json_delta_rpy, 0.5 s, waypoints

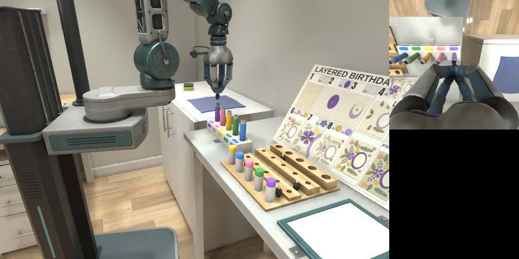R 445 144 174, 0 0 -100, 52 86 0, 0, tips 0 -7 158, 8 0 158, 0 9 158, -8 0 158. Base. Camera 255 -813 406, 9 92 -38, 99 -11 -3

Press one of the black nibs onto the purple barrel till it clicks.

{"arm": {"position": {"x": 0.9, "y": -0.5, "z": -12.8}, "thumb": {"thumb_x": 0.0, "thumb_y": 13.0, "thumb_z": -7.4}, "index": {"index_x": -17.0, "index_y": 2.0, "index_z": -10.0}, "middle": {"middle_x": 0.0, "middle_y": -20.0, "middle_z": -12.0}, "ring": {"ring_x": 17.0, "ring_y": 2.0, "ring_z": -10.0}}, "base": {"forward": 0.1, "left": 0.0, "turn_left": 0.0}}
